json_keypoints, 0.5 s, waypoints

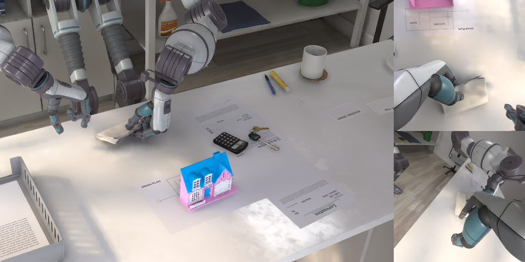R 702 -347 65, 7 0 -100, 4 100 1, 31, tips 21 22 153, 22 93 155, 9 54 93. L 746 -179 31, -60 -50 -63, -64 -17 75, 0, tips 22 -53 153, 24 -72 155, 9 -56 79. Camera 2104 -780 1106, -69 42 -59, 49 87 5
{"right": {"points": [694.3, -347.1, 184.5, 701.1, -372.3, 64.6, 703.3, -321.1, 64.9], "thumb": [21.4, 22.2, 153.1], "index": [21.5, 93.3, 154.6], "middle": [8.6, 54.3, 93.0]}, "left": {"points": [817.9, -119.2, 106.3, 739.3, -180.3, 38.7, 752.0, -176.9, 23.7], "thumb": [21.9, -52.6, 153.0], "index": [24.0, -71.8, 155.3], "middle": [8.8, -56.0, 78.8]}}

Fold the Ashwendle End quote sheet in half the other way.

{"right": {"points": [693.9, -347.3, 184.0, 700.6, -372.5, 64.0, 702.8, -321.2, 64.4], "thumb": [21.3, 22.4, 153.1], "index": [21.5, 93.5, 155.3], "middle": [8.6, 54.0, 93.1]}, "left": {"points": [820.5, -119.3, 102.6, 742.1, -180.5, 34.8, 754.9, -177.0, 19.8], "thumb": [22.8, -65.1, 148.5], "index": [26.0, -58.2, 151.4]}}
